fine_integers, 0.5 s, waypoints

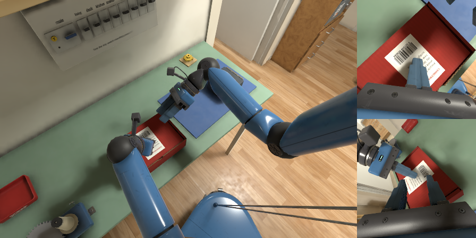R 514 -151 163, 27 80 -54, 74 -53 -42, 43. L 516 -56 91, 18 -47 -86, -93 -37 1, 0. Base. Camera 250 114 770, 30 -41 -86, -80 -60 1
51422,-15083,16314,-20986,-8032,-7842,4317,51622,-5593,9135,23023,-15516,6145,0,0,0,0

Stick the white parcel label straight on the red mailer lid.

46699,-17075,17849,-24459,-7646,-8579,5657,53959,-6098,9998,23048,-15523,6156,0,11,-3,-2
